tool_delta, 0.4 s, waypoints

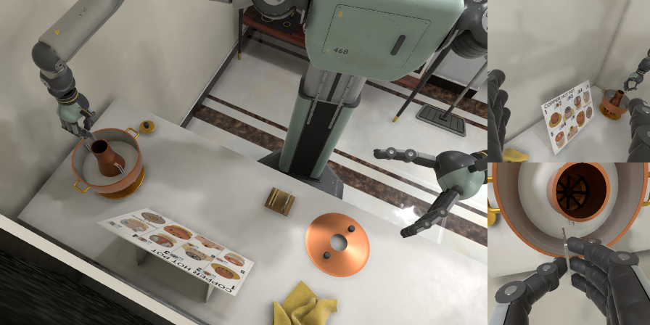R -471 974 603, -4 100 -7, -51 -8 -85, 0, tips 0 -9 145, 23 6 147, 0 7 146, -23 7 146. L 302 595 248, -96 18 -23, -25 -13 96, 126, tips 0 76 145, 23 -74 147, 0 -74 147, -23 -74 147. Base. Camera 1210, 3 89 45, 100 -3 0

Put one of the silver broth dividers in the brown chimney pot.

R496516514500499506500t500512495i500493497m500494498r500495498 L500500500500500500500 B499500500
